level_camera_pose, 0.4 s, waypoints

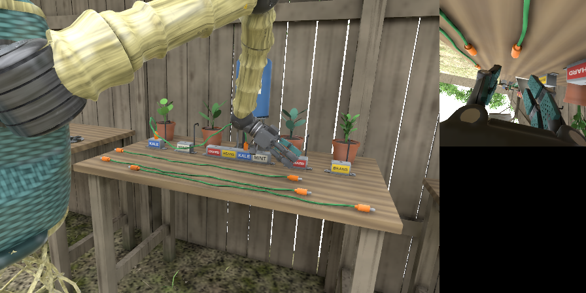R 267 293 994, 78 53 -33, 42 -6 91, 55. Camera 377, 1 25 97, 100 -3 0
R567573499578553467542494591055

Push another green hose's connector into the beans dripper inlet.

R567577499580550466539499592055
